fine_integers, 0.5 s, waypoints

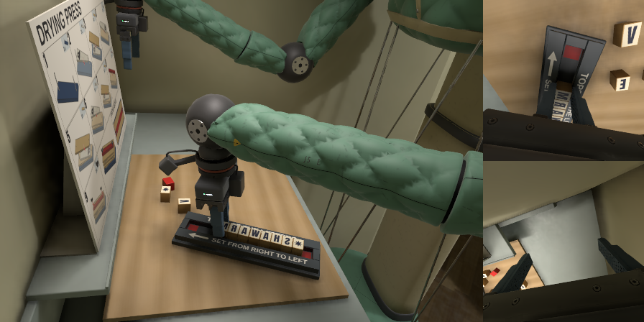R 852 -122 214, 0 0 -100, 0 -100 0, 110. L 609 369 53, -13 4 -99, -30 -95 0, 25. Camera 663 857 487, -13 -85 -51, -99 9 11
85201,-12206,21442,31392,3,-16,11000,60944,36928,5269,-30739,4724,2183,2479

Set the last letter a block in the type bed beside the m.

85199,-12231,21439,31404,2,-2,11000,60947,36920,5669,-30756,4735,2208,4079
